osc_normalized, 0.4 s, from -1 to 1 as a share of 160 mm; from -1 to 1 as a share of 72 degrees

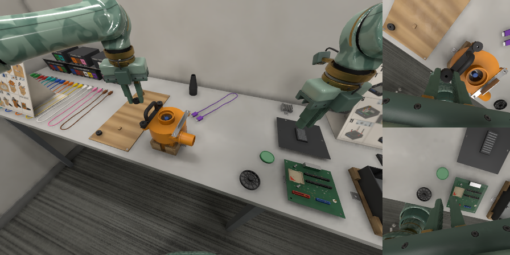R 441 -302 1019, 0 -3 -100, 17 -99 3, 14. L 557 179 1011, 0 1 -100, 11 -99 -1, 23. Base. Head 0 48. Camera 179 0 1291, 67 0 -74, 0 -100 0

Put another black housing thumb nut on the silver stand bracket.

[0.000, 0.000, 0.000, 0.000, 0.000, 0.000, 0.75, 0.086, -0.555, 0.075, -0.005, 0.000, 0.164, 0.76, 0.000, 0.000, 0.000, 0.000, 0.000]
